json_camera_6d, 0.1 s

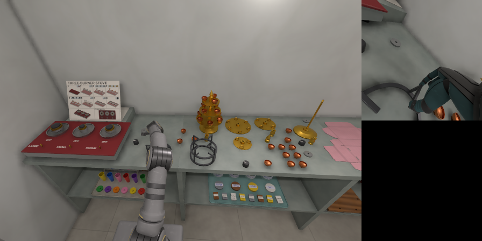R -135 123 1076, 4 79 61, 16 -61 78, 25, tips 13 13 104, 13 63 105, 6 37 53. Base. Camera 1678, -4 -79 -61
{"arm": {"position": [-0.135, 0.123, 1.076], "rotation": [-0.987, -0.063, 0.151, 0.158, -0.609, 0.777], "gripper": 0.025, "thumb": [0.013, 0.013, 0.104], "index": [0.013, 0.063, 0.105], "middle": [0.006, 0.037, 0.053]}, "base": [0.000, 0.000, 0.000]}

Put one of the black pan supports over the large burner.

{"arm": {"position": [-0.134, 0.117, 1.071], "rotation": [-0.986, -0.064, 0.151, 0.158, -0.609, 0.778], "gripper": 0.010, "thumb": [0.015, 0.034, 0.100], "index": [0.015, 0.044, 0.100], "middle": [0.006, 0.037, 0.053]}, "base": [0.000, 0.000, 0.000]}
